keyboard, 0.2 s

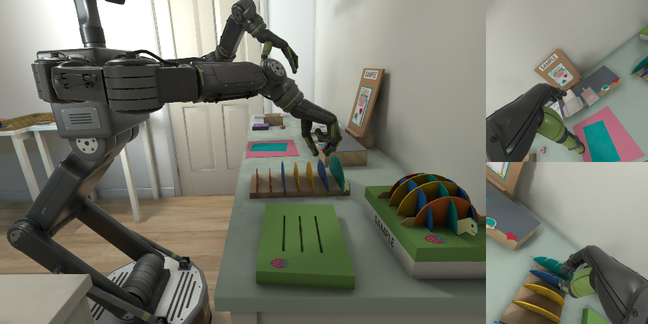R 181 213 671, 10 99 0, 99 -10 -7, 10, tips 15 34 125, 24 59 125, 6 60 126, -10 40 66, -21 39 59. L 117 26 1013, 0 100 0, -100 0 7, 96, tips 15 12 123, 21 -106 124, 4 -106 125, -13 -107 122, -28 -104 102. Camera 312, -2 33 95, 100 7 0

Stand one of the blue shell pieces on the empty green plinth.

R> d1 f7
